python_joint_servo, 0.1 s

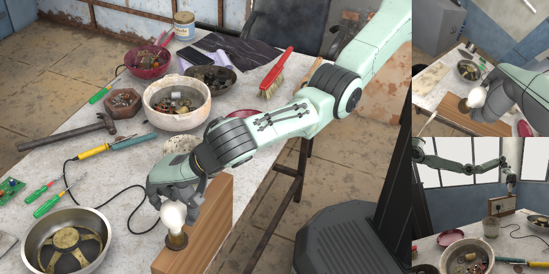R joints -30 68 41 -37 -99 69, 803 286 302, 0 0 -100, 66 -75 0, 36, tips 20 18 149, 20 94 150, 8 52 89, -13 48 80. Torso joints 635. Camera 922 969 1104, -20 -73 -66, -96 29 -2
arm.servo_j([-0.527, 1.190, 0.718, -0.639, -1.727, 1.211])
arm.gripper.move(0.036)
arm.move_thumb(0.020, 0.018, 0.149)
arm.move_index(0.020, 0.094, 0.150)
arm.move_middle(0.008, 0.052, 0.089)
arm.move_ring(-0.013, 0.048, 0.080)
torso.move(0.635)

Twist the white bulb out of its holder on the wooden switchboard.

arm.servo_j([-0.526, 1.181, 0.733, -0.635, -1.722, 1.193])
arm.gripper.move(0.031)
arm.move_thumb(0.020, 0.022, 0.149)
arm.move_index(0.020, 0.089, 0.150)
arm.move_middle(0.008, 0.053, 0.089)
arm.move_ring(-0.014, 0.048, 0.080)
